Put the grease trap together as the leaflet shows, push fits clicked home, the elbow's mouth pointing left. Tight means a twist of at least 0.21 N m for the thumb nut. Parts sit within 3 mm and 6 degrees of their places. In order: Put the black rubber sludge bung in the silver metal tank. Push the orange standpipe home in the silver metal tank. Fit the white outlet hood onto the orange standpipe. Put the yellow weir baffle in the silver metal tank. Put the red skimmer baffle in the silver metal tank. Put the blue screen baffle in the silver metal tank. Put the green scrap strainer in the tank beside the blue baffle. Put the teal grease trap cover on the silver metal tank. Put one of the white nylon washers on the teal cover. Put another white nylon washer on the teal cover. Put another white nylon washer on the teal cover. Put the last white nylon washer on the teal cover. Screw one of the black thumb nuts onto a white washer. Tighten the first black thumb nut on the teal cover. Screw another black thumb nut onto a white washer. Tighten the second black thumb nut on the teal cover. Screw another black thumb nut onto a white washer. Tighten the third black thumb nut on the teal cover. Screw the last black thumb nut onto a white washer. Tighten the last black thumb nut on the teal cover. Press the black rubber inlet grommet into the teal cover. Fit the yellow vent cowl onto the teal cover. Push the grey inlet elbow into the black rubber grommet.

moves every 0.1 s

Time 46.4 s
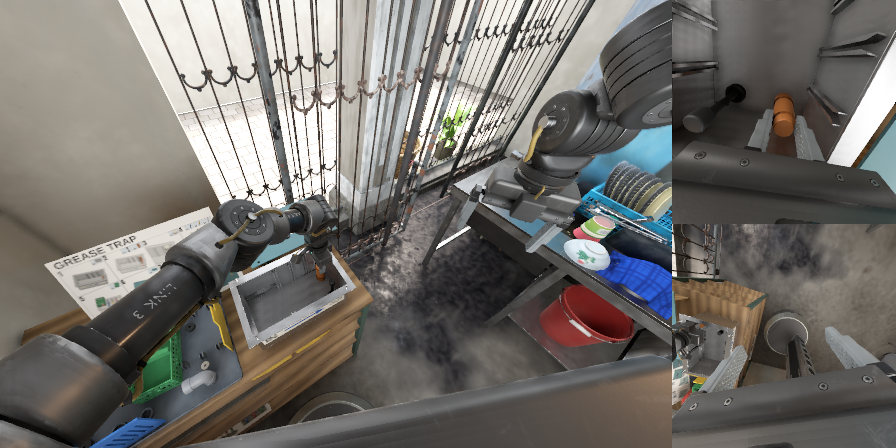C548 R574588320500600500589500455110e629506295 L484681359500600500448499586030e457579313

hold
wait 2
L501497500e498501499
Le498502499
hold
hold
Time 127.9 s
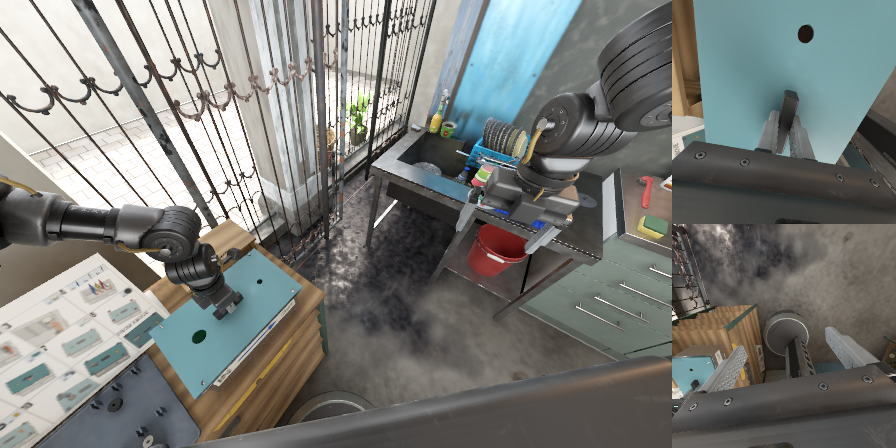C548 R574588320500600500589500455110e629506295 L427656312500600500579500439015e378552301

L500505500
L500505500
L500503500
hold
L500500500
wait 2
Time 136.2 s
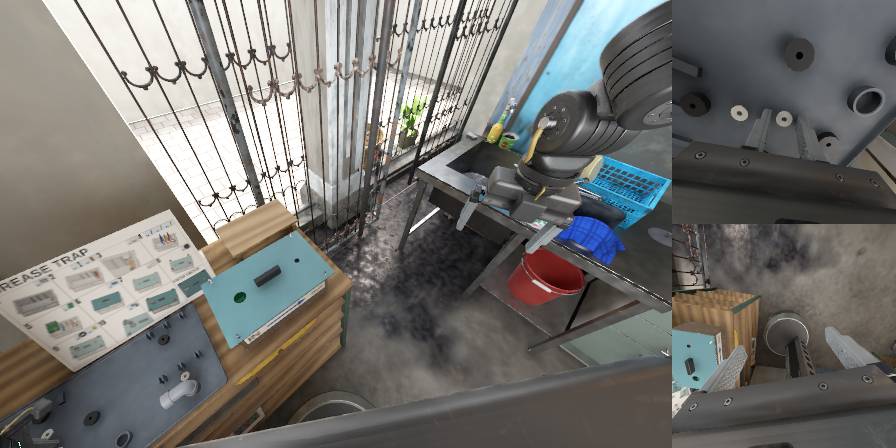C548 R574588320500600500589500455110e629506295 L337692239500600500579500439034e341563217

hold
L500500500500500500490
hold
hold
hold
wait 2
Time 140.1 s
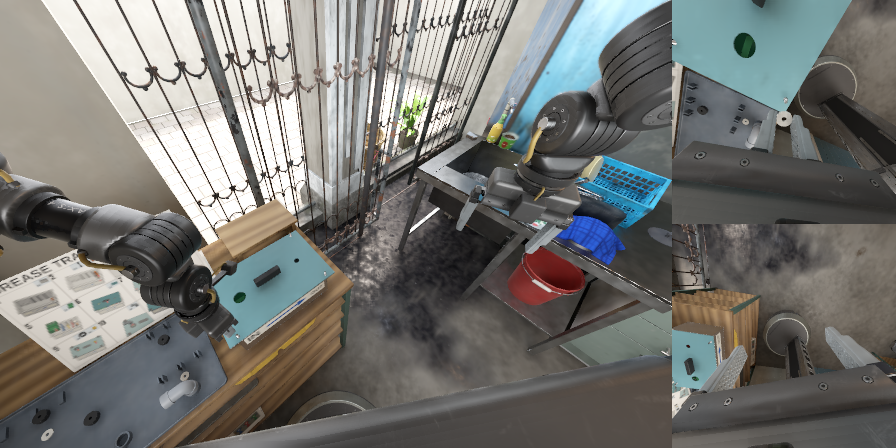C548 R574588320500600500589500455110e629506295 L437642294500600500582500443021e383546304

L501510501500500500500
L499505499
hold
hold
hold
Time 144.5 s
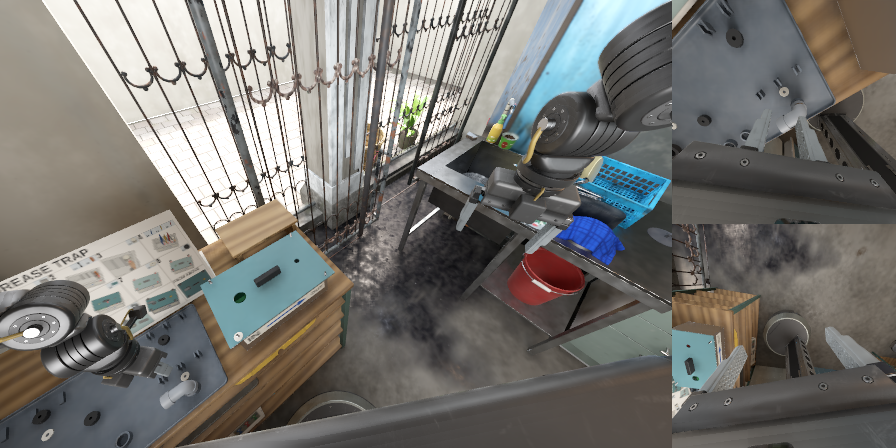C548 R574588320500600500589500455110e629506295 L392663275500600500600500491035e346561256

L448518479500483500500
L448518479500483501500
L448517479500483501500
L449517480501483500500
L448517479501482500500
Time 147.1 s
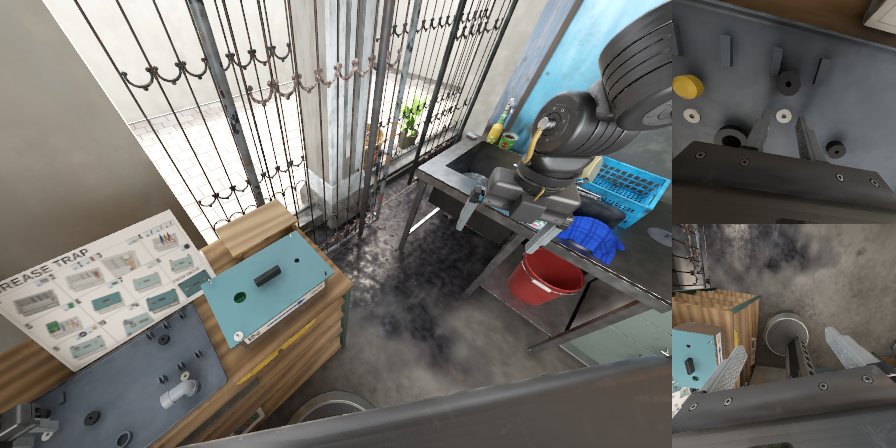C548 R574588320500600500589500455110e629506295 L324690247500600500577500564035e341564222

L500508500
hold
hold
L500500499500499500490
hold
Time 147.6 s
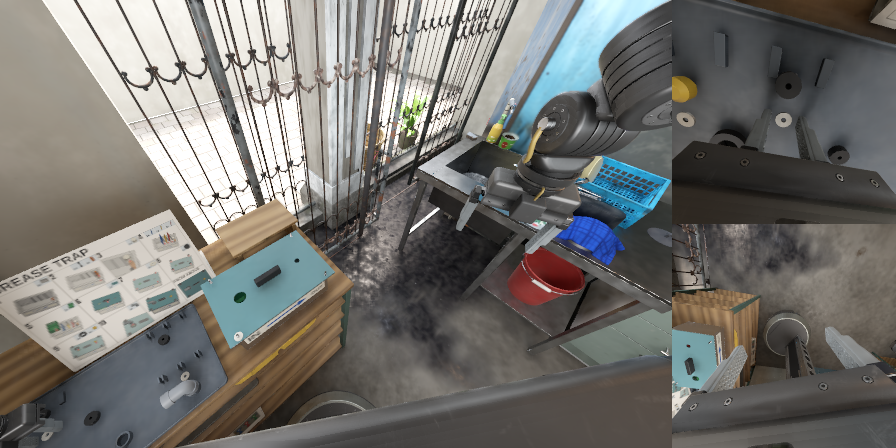C548 R574588320500600500589500455110e629506295 L324692247500600500577500564035e341566224

L500500500500500500500
hold
hold
hold
L500500500500500500496
hold
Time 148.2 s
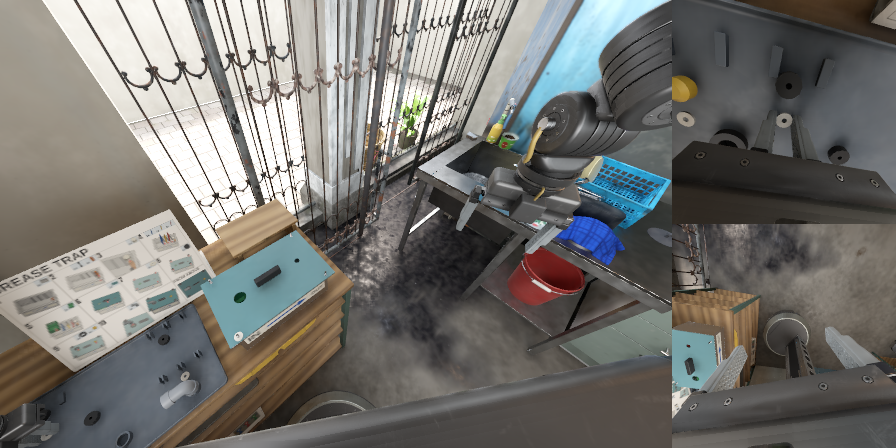C548 R574588320500600500589500455110e629506295 L324692247500600500577500564021e341566224

L500500500500500500494
hold
hold
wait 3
L501491500
L502481502500501500500
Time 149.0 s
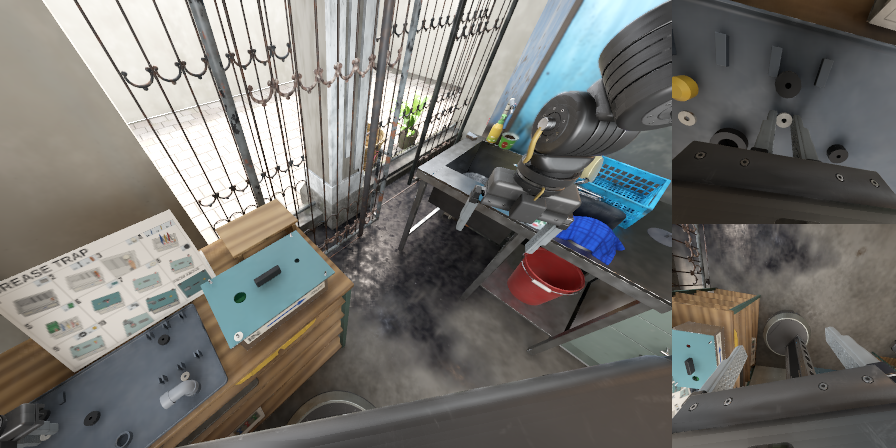C548 R574588320500600500589500455110e629506295 L325690247500600500577500564021e341565223

L508469508500504500500
L517463516500509500500
L527466527500514500500
L534473535499519500500
L538479540499521500500
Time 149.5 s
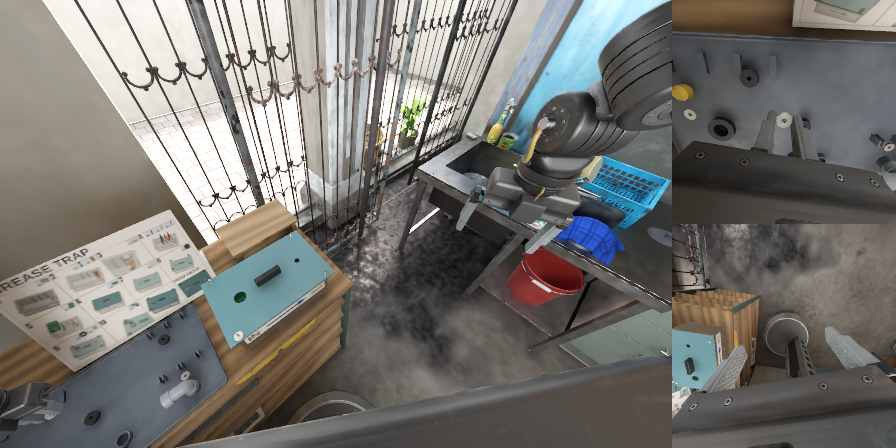C548 R574588320500600500589500455110e629506295 L335675258500600500588500547021e340559217

L539481540499521500500
L539482540500521499500
L539481539500521499500
L539481539500522500500
L539481541500521500500
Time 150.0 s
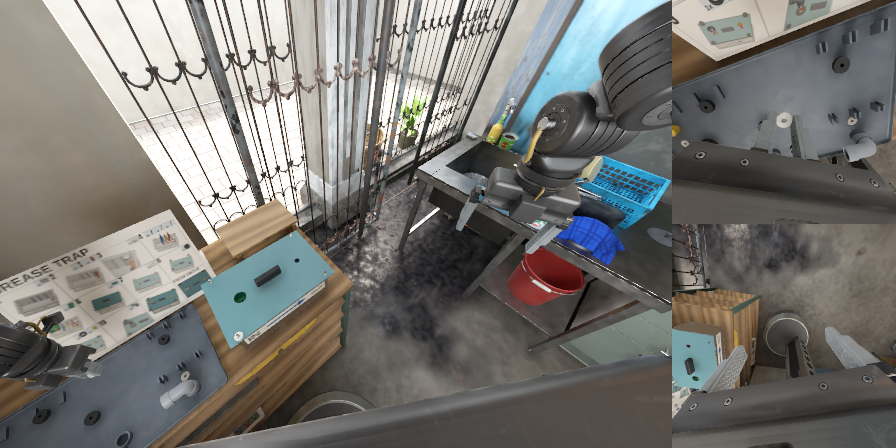C548 R574588320500600500589500455110e629506295 L354666278500600500599500513021e340560228

L539481540499521500500
L539481540500521500500
L540481540500522500500
L539481539500521500500e511497548
L539481540500521500500e514493551
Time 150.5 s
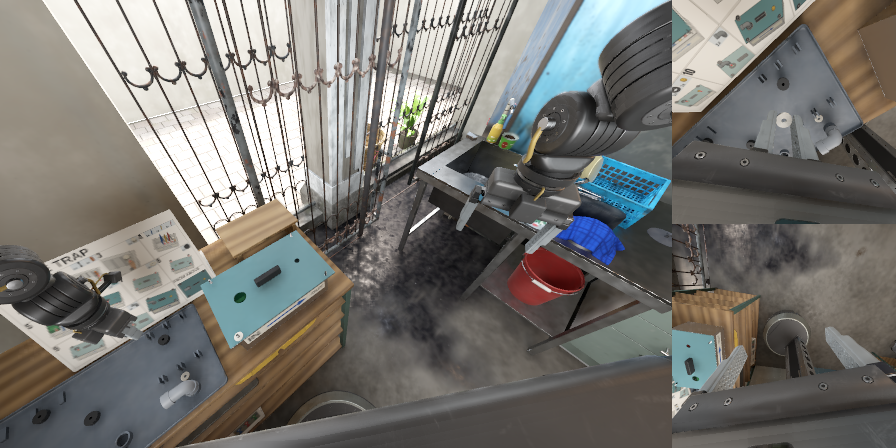C548 R574588320500600500589500455110e629506295 L372657297500600500598500478021e343561248

L539481540500521500500e516494549
L539481539499521500500e519493549
L539481540500521499500e522491549
L539481540500521500500e526484551
L539481539500521500500e528481549
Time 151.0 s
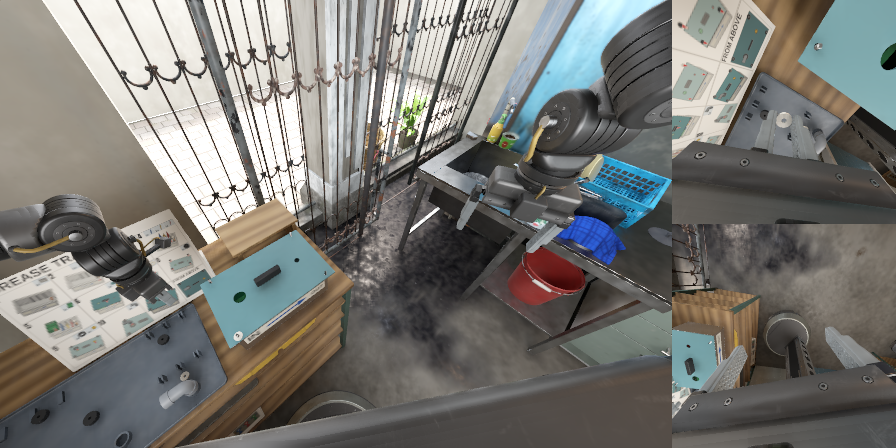C548 R574587320500600500589500455110e629505295 L391647316500600500584500446021e353556272

L539480538500521500500e531475546
L536482536500520500500e532478541
L531488531500517500500
L524494525500513500500
L514503515500508500500
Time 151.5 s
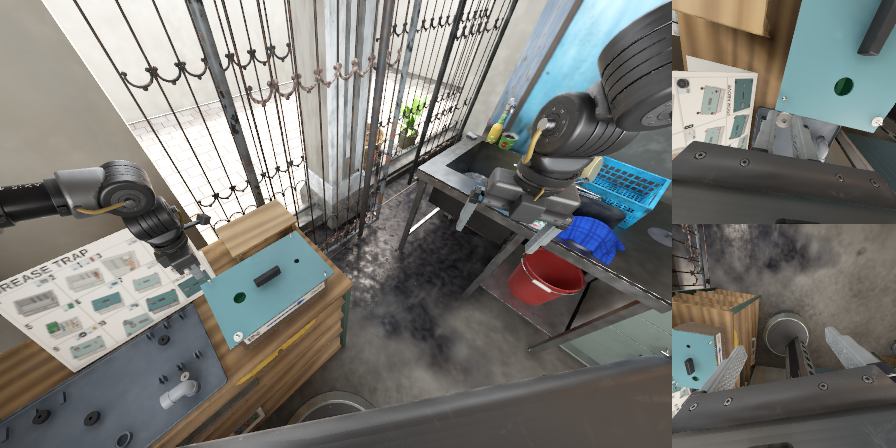C548 R574588320500600500589500455110e629506295 L405642331500600500565500424021e366548290

L505508506
L500508500
hold
L500501500
hold
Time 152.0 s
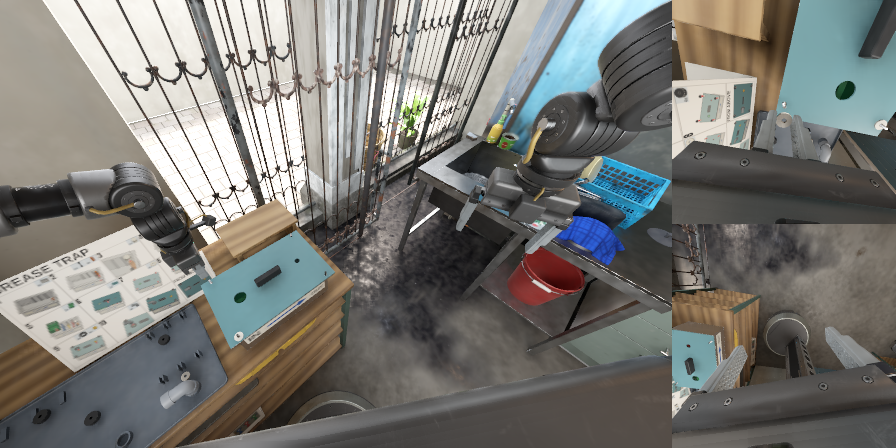C548 R574588320500600500589500455110e629506295 L406644332500600500564500423021e368550292

hold
L501506500
L500513500
L500519499
L499520500
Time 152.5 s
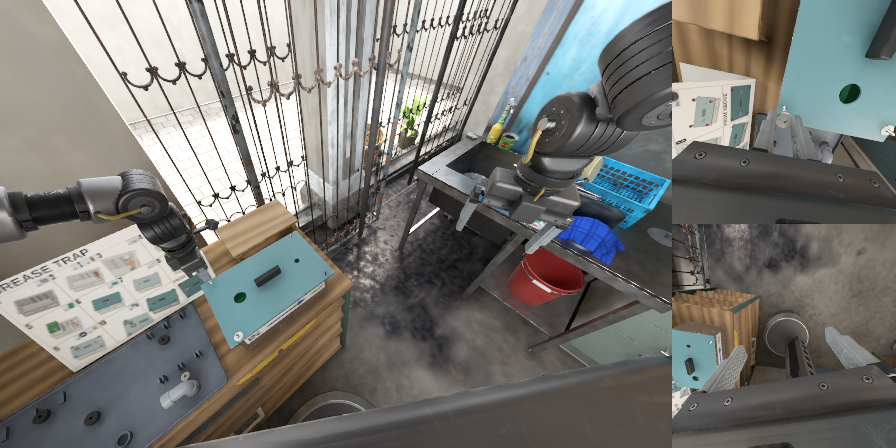C548 R574588320500600500589500455110e629506295 L406649332500600500564500423021e369553293

L500518499
L500513500
L500509500
L500507500
L500504500
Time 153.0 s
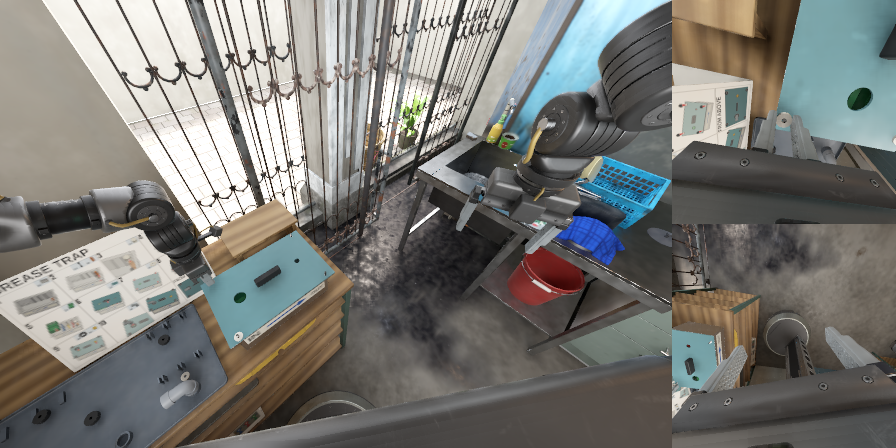C548 R574588320500600500589500455110e629506295 L406655332500600500564500423021e370557294

hold
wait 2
L500504500
L500507500
L500510500
L500509501501500499510
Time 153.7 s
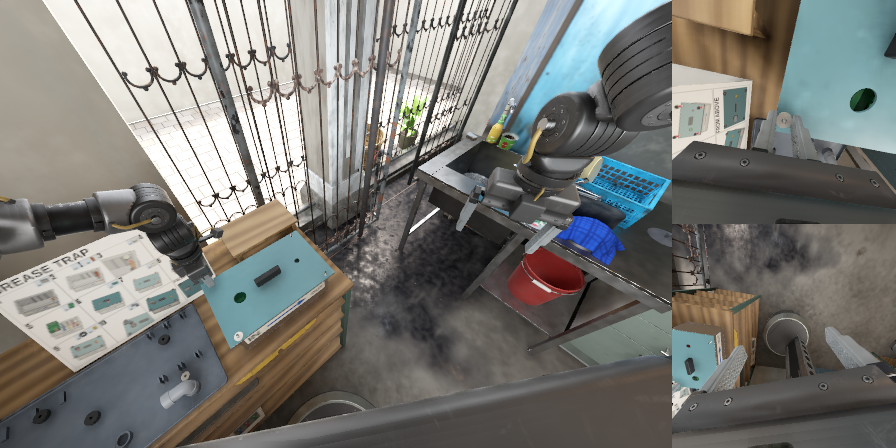C548 R574588320500600500589500455110e629506295 L406657332500600500564500423021e370558294

L500505501500500500508
L500501500500500500500
hold
hold
L500500500
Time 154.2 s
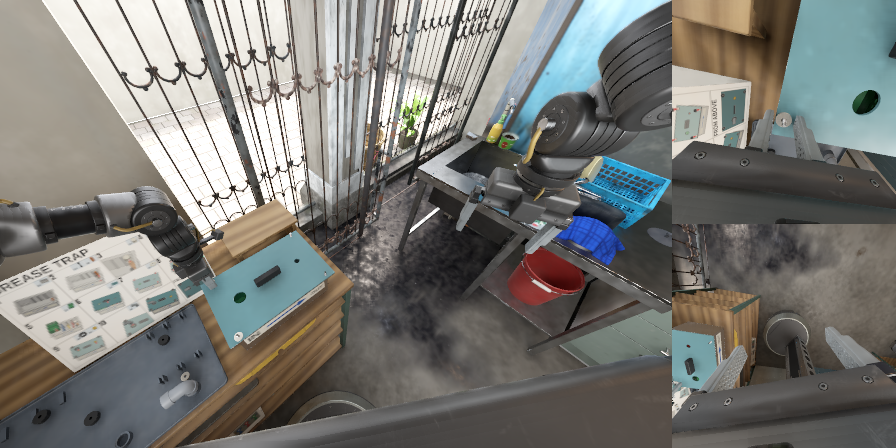C548 R574588320500600500589500455110e629506295 L406658332500600500564500423029e370559294

hold
hold
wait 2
L500491500
L500481499500499500506
L498470493500494500500
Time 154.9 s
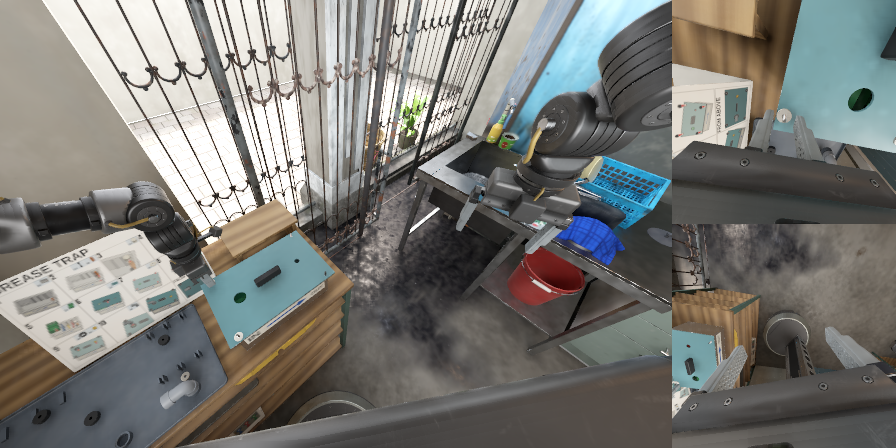C548 R574588320500600500589500455110e629506295 L406654332500600500565500424035e369557293

L497469485500488500500
L494483475500480500500
L493503467500474500500e483503482
L492518463499470500500e482511479
L492522464500469500500e484515480
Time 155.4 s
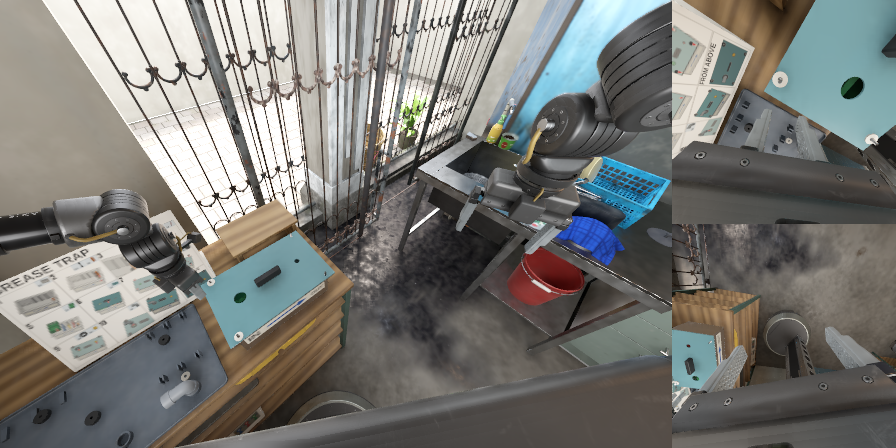C548 R574588320500600500589500455110e629506295 L403652319500600500589500454035e362556285

L491523463500469500500e484517478
L492523463500470500500e483515477
L492521463500470499500
L492522462499469499500
L492522463500469500500
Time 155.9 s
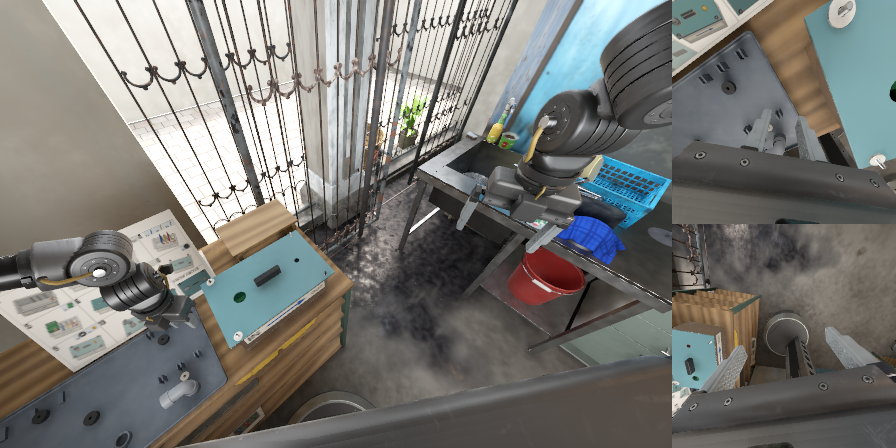C548 R574587320500600500589500455110e629505295 L399662301500600500600500503035e354562274

L492522463500469500500
L492522463500469500500
L492522464500470500500
L493525465500471500500
L493528468500474500500
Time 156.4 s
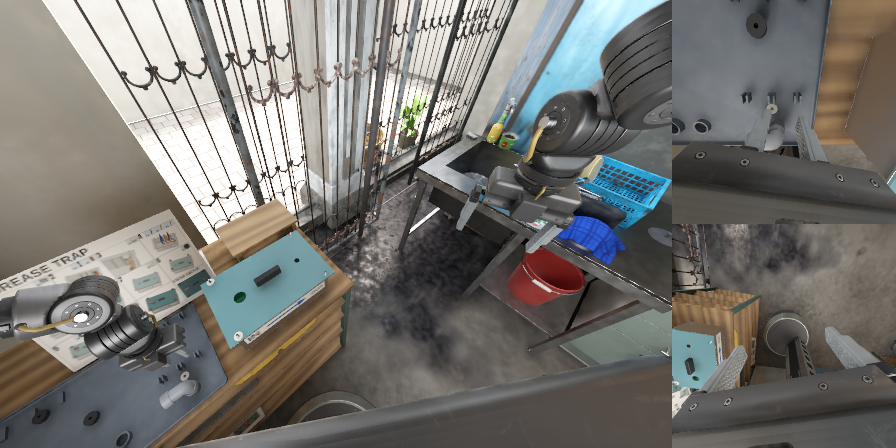C548 R574588320500600500589500455110e629505295 L396673284500600500586500551035e349570262

L495531476500480500500
L496531485500488500500
L498525494500494500500e503512499
L499518498e502507501
L501509500
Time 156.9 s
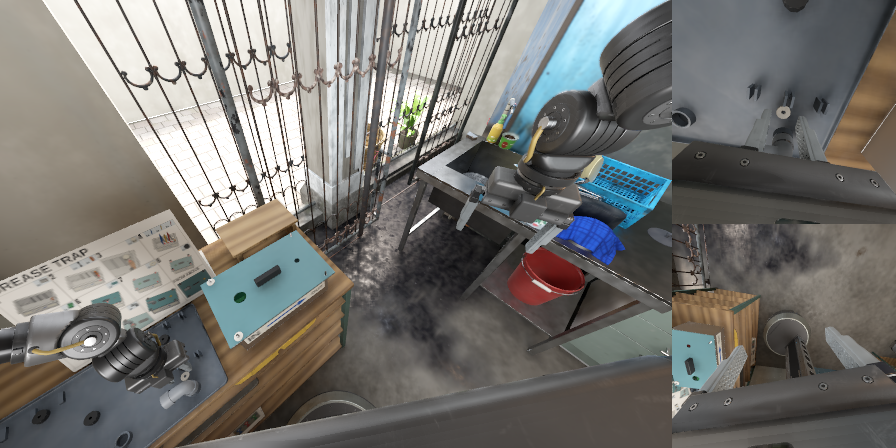C548 R574588320500600500589500455110e629506295 L395686278500600500577500564035e350577258

hold
hold
hold
hold
L499506500
L499512500
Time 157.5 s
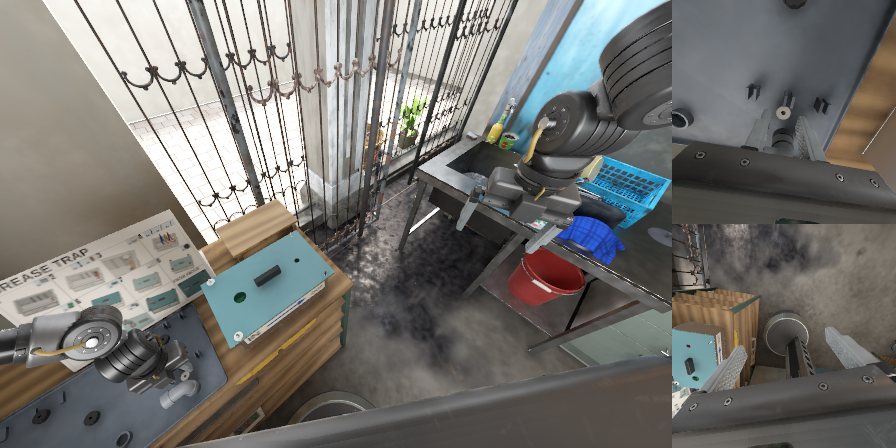C548 R574588320500600500589500455110e629506295 L395687278500600500577500564035e350578258

L499515500
L500512500
L500507500
hold
hold
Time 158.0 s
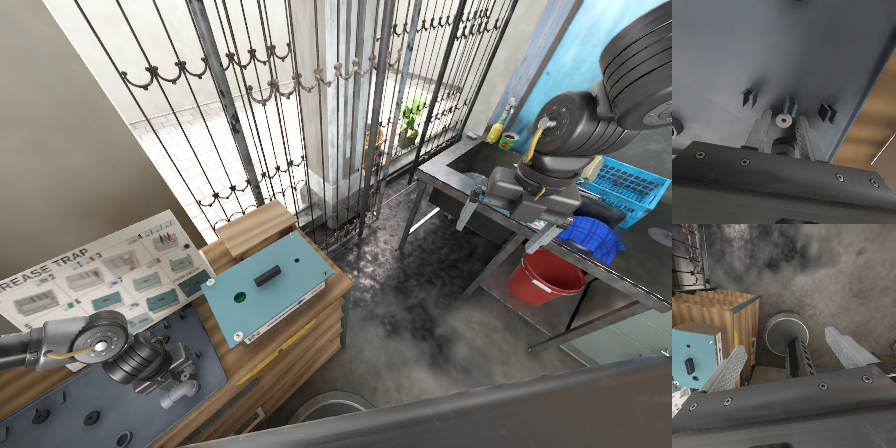C548 R574588320500600500589500455110e629506295 L394691278500600500577500564035e351581258

L500500500500500500490
hold
hold
hold
L500500500500500500496
hold
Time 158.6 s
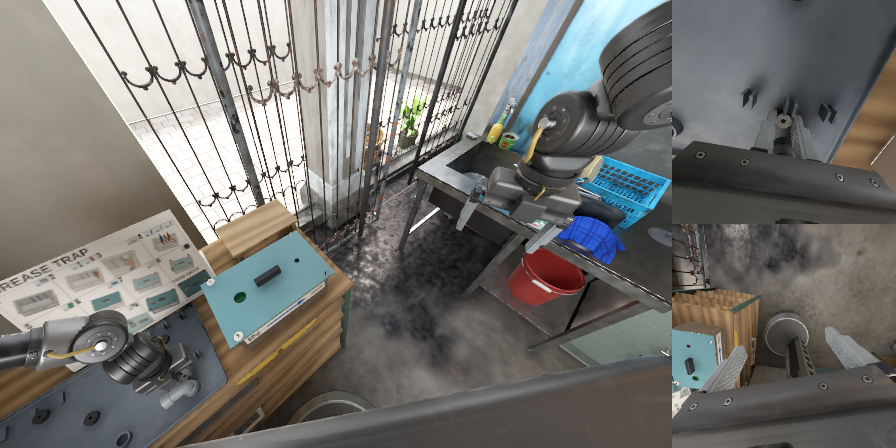C548 R574588320500600500589500455110e629506295 L394692278500600500577500564021e351581258

L500500500500500500494
hold
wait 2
L500490500
L501479500
L503463502
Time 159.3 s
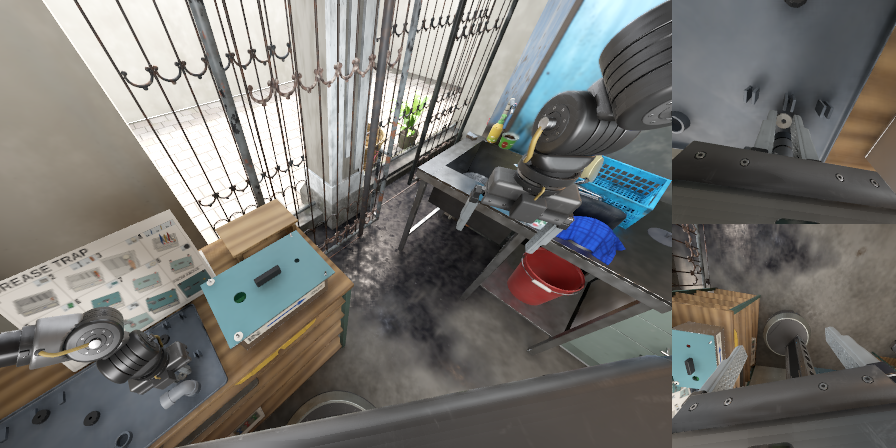C548 R574588320500600500589500455110e629506295 L395687278500600500577500564021e350579258

L507453504500499500500
L514447509e498473513
L522448513499498500500e506475527
L531454519499498500500e516478542
L538461524499497500500
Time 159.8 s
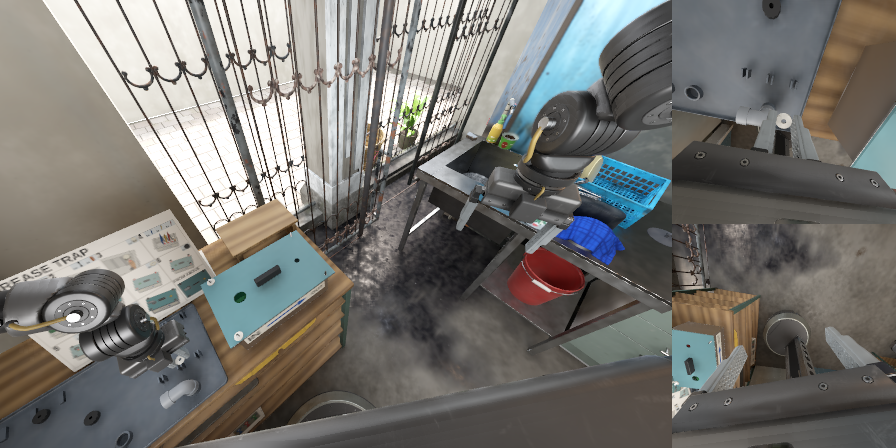C548 R574588320500600500589500455110e629506295 L404663284500600501575499566021e351568265

L544468528499497500500
L547474529499496500500e540481561
L549478530500496500500e546477560
L549479530500496500500e549477554
L549481531500497500500e549481546
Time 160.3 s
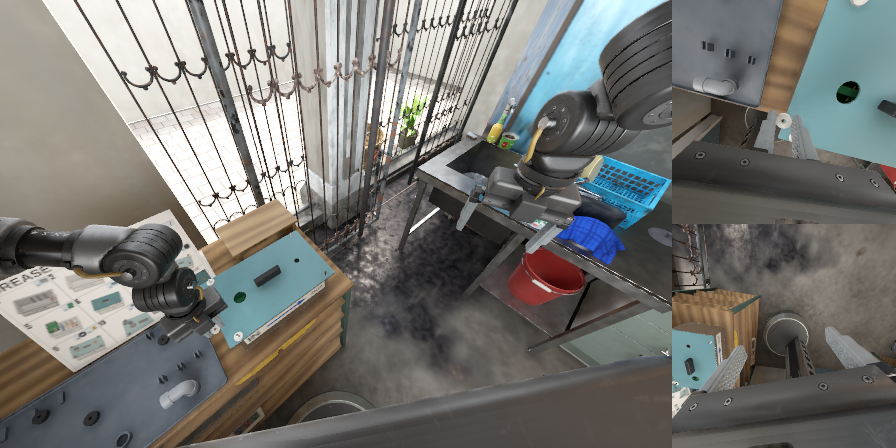C548 R574588320500600500589500455110e629505295 L426651298500600500571500571021e369558293

L550483531500497500500e553476543
L550484531500496500500e553476537
L550486531500496500500e552481531
L551488531500496499500e549488525
L551488532500496499500
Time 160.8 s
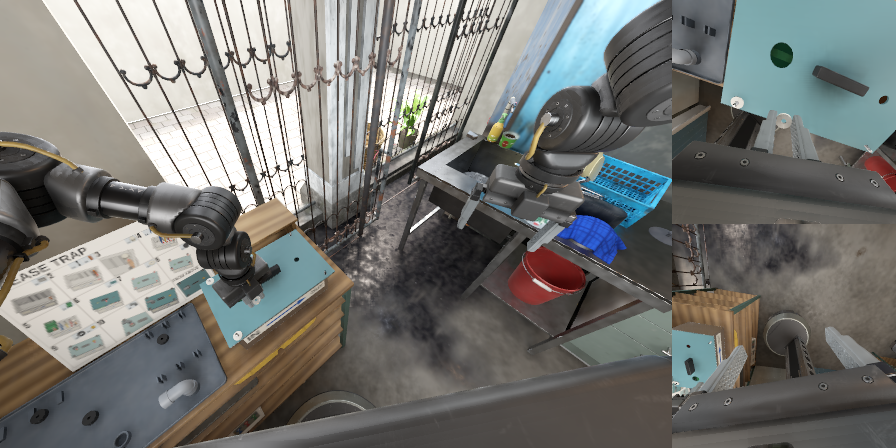C548 R574587320500600500589500455110e629506294 L450644314500600500566500575021e394549310

L551490532500496500500
L551493532500496500500
L551493532501496500500
L552494533501496499500
L550496531501496500500
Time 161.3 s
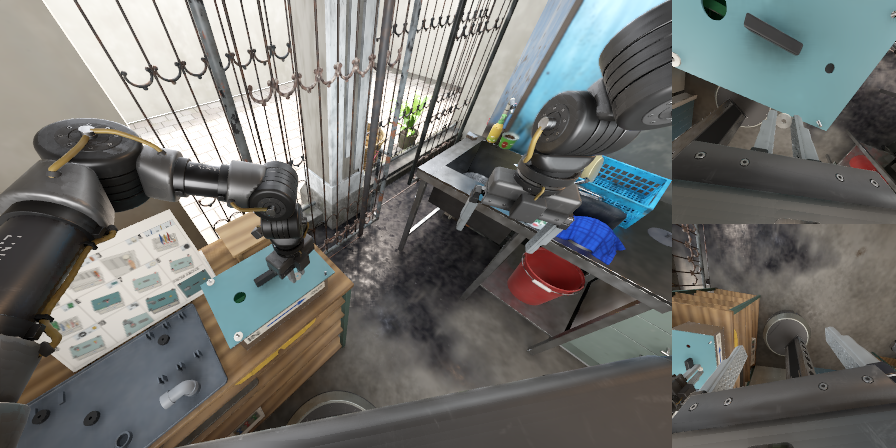C548 R574588320500600500589500455110e629505295 L475641329500600500561500579021e418547318

L547497529501497500500
L540500525501497500500
L531504520
L518509512500498499500
L508512506
